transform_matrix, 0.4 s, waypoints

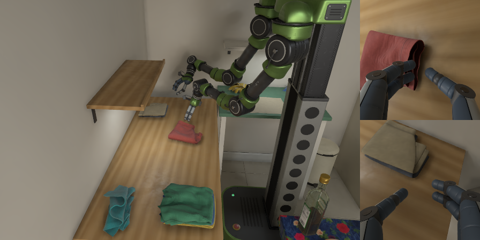R 584 -475 111, 64 16 -75, 43 -88 18, 40, tips 0 -29 146, 12 28 147, -12 28 146. L 484 -195 48, 36 35 -87, -9 -91 -40, 16, tips 0 17 146, 12 -16 146, -12 -16 146. Base. Camera 395 1255 891, 8 -86 -51, -100 -9 -1
right matrix: 0.633 0.433 0.642 0.584 0.443 -0.882 0.159 -0.475 0.635 0.184 -0.751 0.111; gripper: 0.040; thumb: 0.000 -0.029 0.146; index: 0.012 0.028 0.147; middle: -0.012 0.028 0.146
left matrix: 0.928 -0.090 0.360 0.484 -0.223 -0.910 0.349 -0.195 0.297 -0.404 -0.865 0.048; gripper: 0.016; thumb: 0.000 0.017 0.146; index: 0.012 -0.016 0.146; middle: -0.012 -0.016 0.146
base: 0.000 0.000 0.000

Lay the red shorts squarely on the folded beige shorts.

right matrix: 0.633 0.433 0.642 0.586 0.444 -0.882 0.157 -0.486 0.634 0.186 -0.751 0.114; thumb: 0.000 -0.030 0.145
left matrix: 0.914 -0.137 0.381 0.484 -0.217 -0.960 0.175 -0.198 0.342 -0.243 -0.908 0.088; thumb: 0.000 0.018 0.145
